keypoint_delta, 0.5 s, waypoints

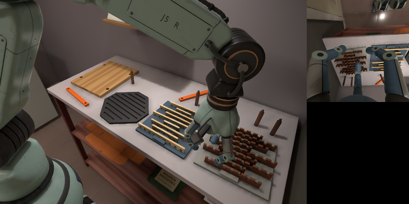R 132 383 285, -1 100 0, -33 0 94, 53, tips 0 -41 147, 27 16 147, -27 16 147. Camera 1455, -2 63 78, 100 3 0

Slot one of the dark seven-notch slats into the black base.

R535521513480500530523500472t500523500i489493500m511493500
